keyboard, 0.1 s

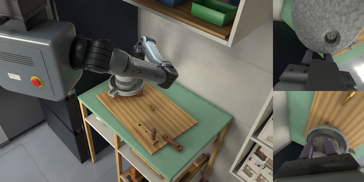R 25 938 1190, 5 95 30, -28 30 -91, 38. L -142 940 1239, 13 96 26, -27 29 -92, 39. Base. Camera 1125, 0 67 74, 100 -1 0

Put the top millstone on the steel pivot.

R> f3 w2 k1 x1 L> f3 w3 k1 x1
